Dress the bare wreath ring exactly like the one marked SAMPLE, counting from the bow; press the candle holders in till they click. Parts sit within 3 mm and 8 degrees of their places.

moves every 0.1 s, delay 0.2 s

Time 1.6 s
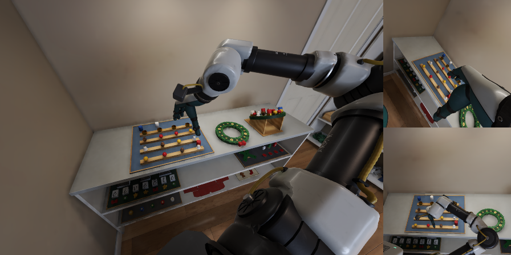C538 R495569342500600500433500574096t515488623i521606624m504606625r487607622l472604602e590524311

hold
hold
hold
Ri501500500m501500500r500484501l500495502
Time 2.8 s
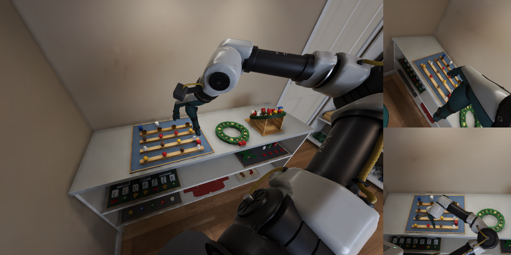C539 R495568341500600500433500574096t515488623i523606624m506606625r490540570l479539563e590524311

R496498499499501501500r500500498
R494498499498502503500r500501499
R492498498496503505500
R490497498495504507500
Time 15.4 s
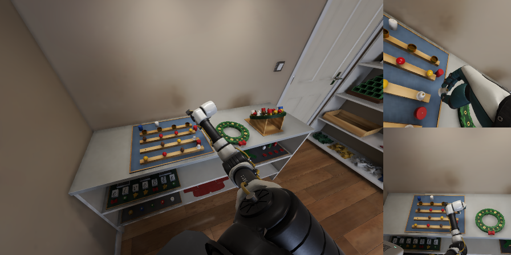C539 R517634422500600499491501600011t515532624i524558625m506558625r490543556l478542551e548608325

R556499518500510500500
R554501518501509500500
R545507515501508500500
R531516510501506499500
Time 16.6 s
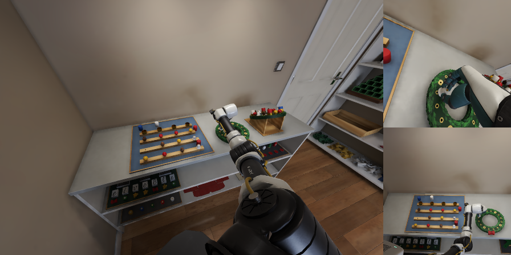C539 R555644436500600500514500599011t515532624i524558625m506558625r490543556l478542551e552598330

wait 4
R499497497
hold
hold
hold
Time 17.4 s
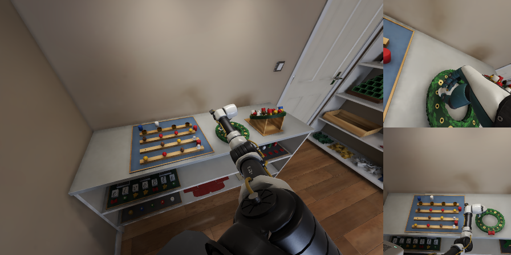C539 R554645436500600500514500599011t515532624i524558625m506558625r490543556l478542551e553598330

R500499499
R499500500
R498502501
R498502501
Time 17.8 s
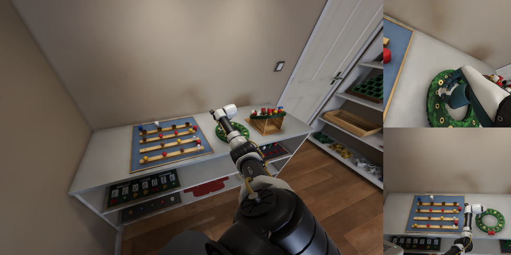C539 R554645436500600500514500599011t515532624i524558625m506558625r490543556l478542551e552598330

R499502499
R500502498
R500501498
R500500498
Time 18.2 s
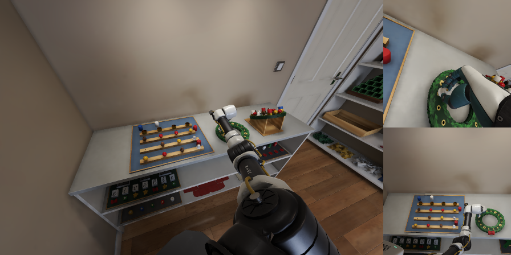C539 R554646437500600500514500599011t515532624i524558625m506558625r490543556l478542551e550598331

R499500497i498490496
R499501497
R500503498
R500504498
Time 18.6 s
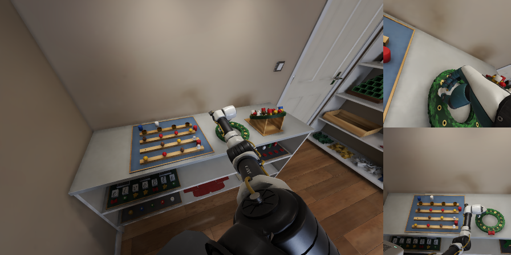C539 R554648437500600500514500599011t514532624i524558625m506558625r490543556l478542551e549598331

R499504498
R500503497
R500503497
R500502497
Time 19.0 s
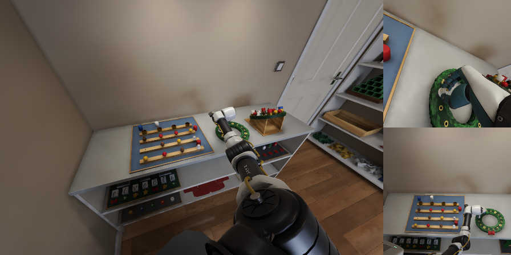C539 R554650437500600500514500599011t514532624i524558625m506558625r490543556l478542551e548598331

hold
hold
R500498498t502510497i499494498m500495498
R500497498t500502500i500499500m500499500
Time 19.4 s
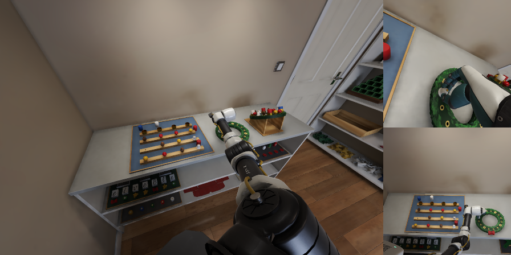C539 R554651437500600500514500599011t514532624i524558625m506558625r490543556l478542551e548598331

Rt500498500i500502500m500502500
R500495497t500497500i500504500m500504500
R500490497t500494500i500508500m500508500r500500501l500500501
R499482497t501482500i500520500m500520500r500500503l500498503
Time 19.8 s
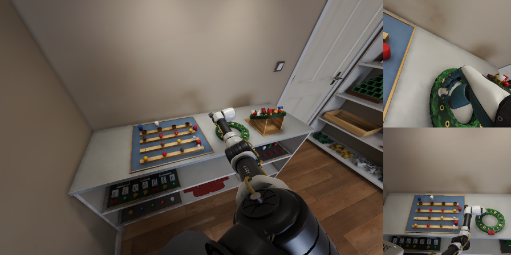C539 R554651437500600500514500599015t514530624i524559625m506560625r490543556l478542551e548598331

R494472496500501500500t501479500i500524500m500524500r500499503l501497504
R486466493r500498507l500499504
R471471486500503500500l500500503
R455481480500505500500m501502500r500500504l500500503
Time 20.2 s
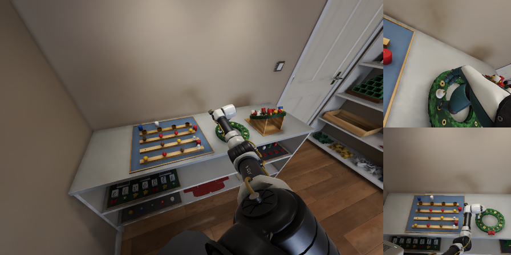C539 R552644436500600500514500599055t515512625i524582626m506582626r490542559l478540555e550598331

R445493477500505501500r500500502
R442496477500505501500r500500502
R442498477499506500500l501500501
R442499477499506500500
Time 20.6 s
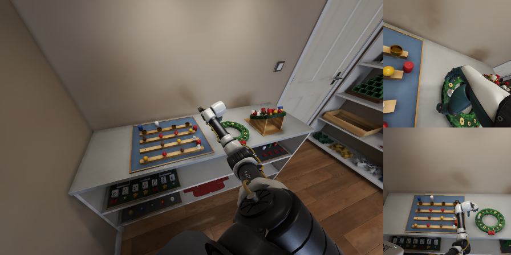C539 R535638429500600501520499598064t515507624i524586625m507587625r490541565l478540558e550603327

R443498477500506500500
R442498477500505500500l500499501
R443498477500505500500
R442498477499505500500
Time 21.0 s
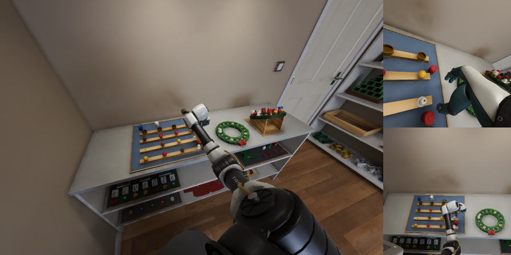C539 R512638420500600501528499596064t515507624i524586625m507587625r490541566l479540559e536611324

R443499477499506500500
R443498477500506500500
R444499477500506500500
R444498477500505500500
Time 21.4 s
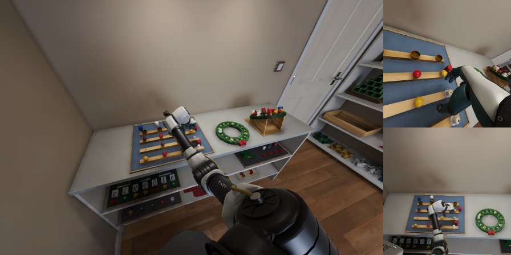C539 R490638411500600500536500593064t515507624i524586625m507587625r490541566l478539560e516615319

R444499477500505500500
R446499478500505500500
R453503481500505500500
R463506484500504500500
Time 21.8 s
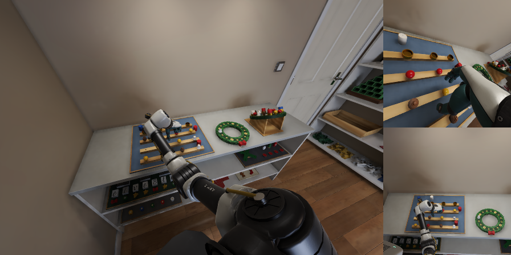C539 R468638402500600500542500591064t515507624i524586625m507587625r490541566l478539560e498613313

R477510489
R488510494
R496508498
hold
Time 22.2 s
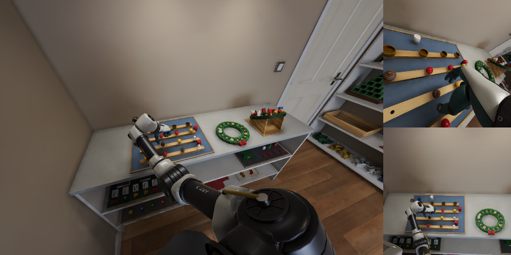C539 R455641397500600500546500589064t515507624i524586625m507587625r490541566l478539560e487609309

hold
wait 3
R501499499
hold
hold
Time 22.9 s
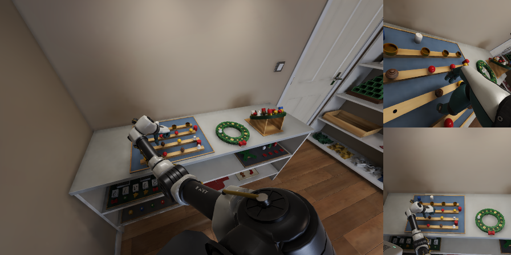C539 R454643397500600500546500589064t515507624i524586625m507587625r490541566l478539560e487609309

R500498499
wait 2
R499506499t500513500i500488500m500488500
R499514499
R500517498t500512500i500488500m500488500
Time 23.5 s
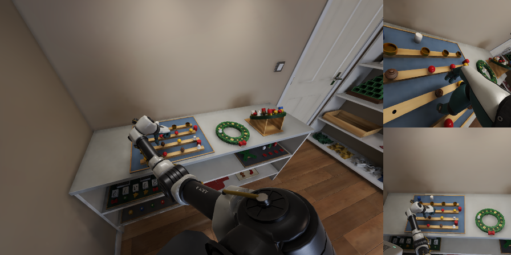C539 R454643397500600500546500589064t515507624i524586625m507586625r490541566l478539560e487609309

R500514498t500510500i500488500m500487500
R500508499t500509500i500488500m500488500
R500504499t500509500i500489500m500489500
Rt500509500i500494500
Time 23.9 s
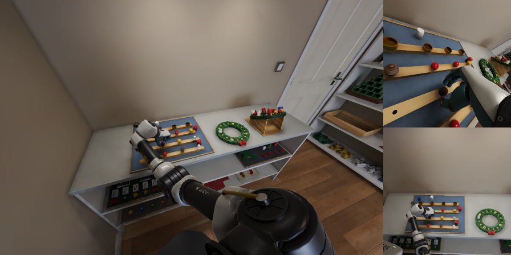C539 R454650397500600500546500589030t515523624i524568626m507568626r490541566l478539560e487609308

Rt500502499i499498499m500498499
Rt501508497i499496498m499496497r500500498l500501498
Rt501514495i498493497m499493496r500500497l501500497
Rt501516495i499493498l501501497
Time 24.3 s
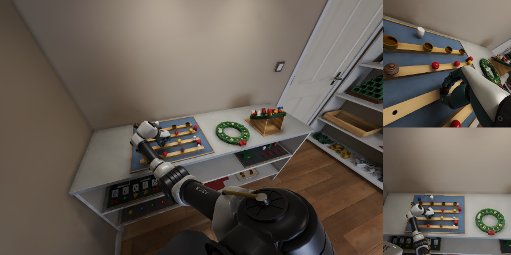C539 R454651397500600500546500589020t515527625i524562625m507562626r490541566l478539559e487610308

R500494499t501516496i499492498m500492498r500500497l501501497
R500487498r500500497
R501476499m500492497r500500497l500500498
R502466499500501500500r500500497l500500498
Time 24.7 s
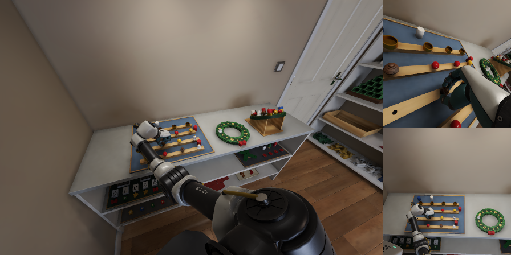C539 R454650397500600500546500589017t515529624i524561625m506562625r490541562l479540556e487609308

R512463501500502500500
R528466503500504500500t501516495r500501497l500501498
R544476505500506500500
R553487505500508500500
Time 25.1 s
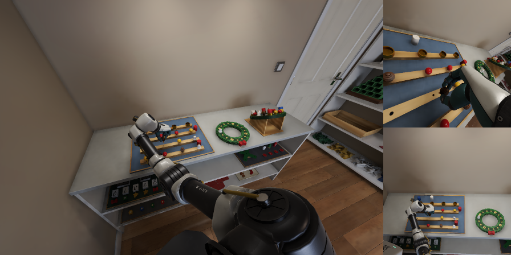C539 R457638398500600500548500588017t515529624i524561625m506561625r490541559l479540553e487608309

R557495506500509500500r499501499l500501499
R558497507500509500500
R557498507500508499500
R556498506500508499500r500501499
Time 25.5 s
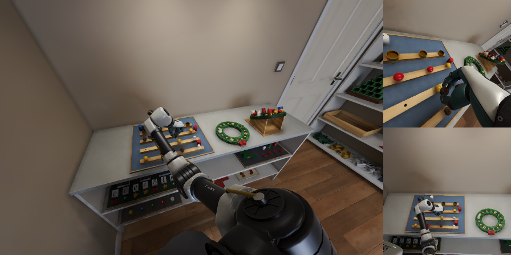C539 R478634401499600500557500582017t515529624i524561625m506561625r490542557l478542552e498613313

R556498506500508500500
R557498506500509500500
R558498507500509500500
R557498507500508500500
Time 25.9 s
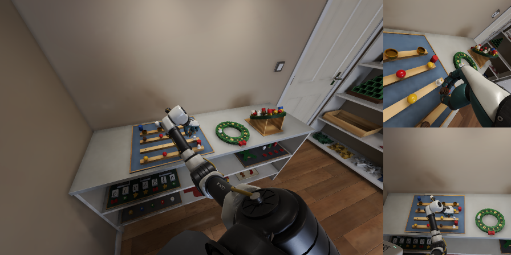C539 R501634404500600500566500575017t515529624i524561625m506561625r490543556l478542551e515616317

R557497507500508499500
R556497506500508499500
R556498506500509500500
R557498507500509500500
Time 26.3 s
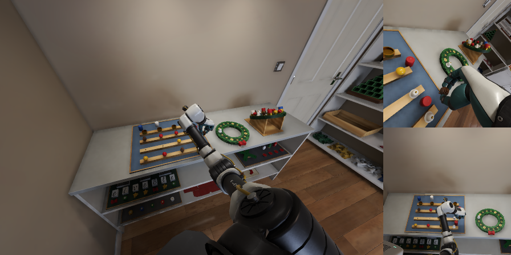C539 R523634408500600500574500567017t515529624i524561625m506561625r490543556l478542551e533615321

R557498507500508500500
R557497507500508500500
R557497506500508500500
R557497506500509499500
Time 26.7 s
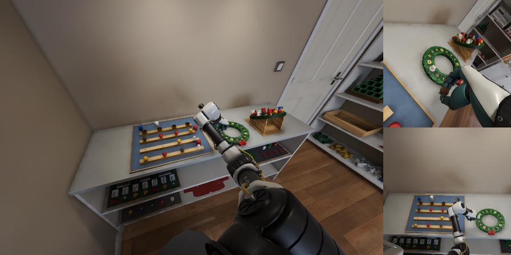C539 R546634411500600500582500558017t515529624i524561625m506561625r490543556l478542551e550609323

R557498506501509499500
R557498506501508500500
R556499506500508500500
R554501506500508500500
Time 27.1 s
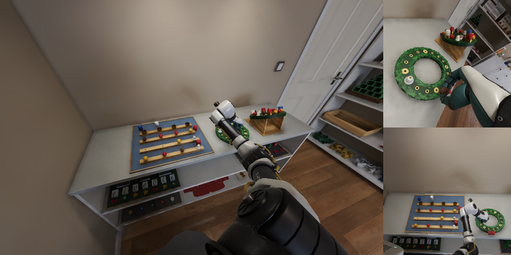C539 R568634415500600500588500548017t515529624i524561625m506561625r490543556l478542551e563601324

R543509505500507499500
R528518502501504499500
R513522500
R504519498
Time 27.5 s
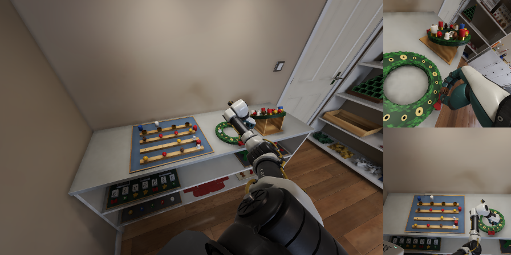C539 R588637418499600500592501538017t515529624i524561625m506561625r490543556l478542551e567594326

R500513498500501500500
R499506498
R498502498
hold
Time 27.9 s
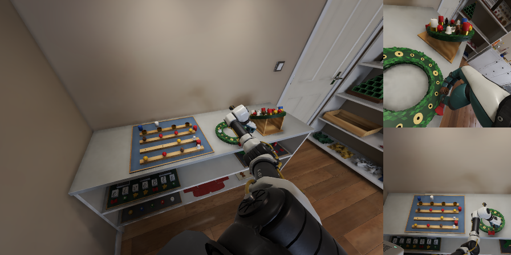C539 R591644418500600500593501537017t515529624i524561625m506561625r490543556l478542551e564596326

hold
R500497498
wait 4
R499497497
hold
hold
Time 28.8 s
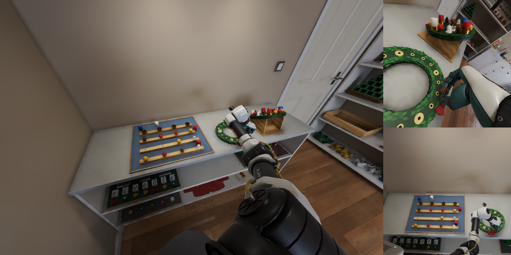C539 R590645418500600500593500537017t515529624i524561625m506561625r490543556l478542551e563597326

hold
R500499498
R500501499499500502500
R500503499499500503500
R500503499
